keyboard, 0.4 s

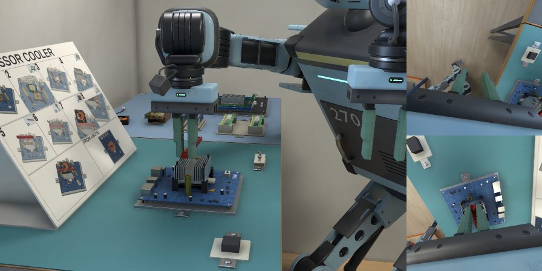R -30 252 779, 2 100 -1, -98 2 22, 11. L 261 200 619, 0 100 0, -99 0 16, 34. Base. Camera 348, 0 28 96, 100 -1 0

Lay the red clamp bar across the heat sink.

R> d3 f7 s10 q2 x11
